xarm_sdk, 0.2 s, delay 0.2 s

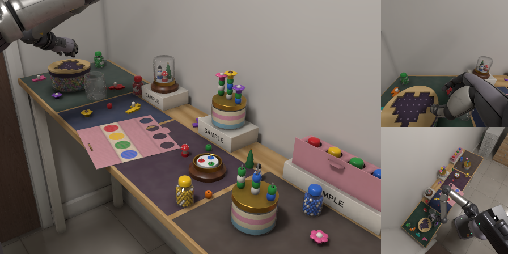R 485 -221 161, 70 17 -70, 24 -97 0, 23, tips 12 15 105, 12 65 106, 5 36 62, -8 34 55. Base. Camera -916 -666 609, 88 0 -47, 1 -100 1
arm.set_servo_cartesian([485.2, -221.4, 161.3, 179.7, -45.9, 13.9])
arm.set_gripper_position(243)
arm.move_thumb(12.3, 14.7, 104.6)
arm.move_index(12.4, 64.8, 106.0)
arm.move_middle(4.8, 36.0, 62.2)
arm.move_ring(-8.3, 33.7, 55.1)
base.move(0.0, 0.0, 0.0)

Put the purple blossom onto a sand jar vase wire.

arm.set_servo_cartesian([462.8, -221.6, 138.5, 179.5, -44.9, 32.9])
arm.set_gripper_position(315)
arm.move_thumb(12.4, 9.9, 104.5)
arm.move_index(12.9, 68.9, 105.8)
arm.move_middle(4.7, 36.1, 62.3)
arm.move_ring(-8.3, 33.7, 55.2)
base.move(0.0, 0.2, 0.0)
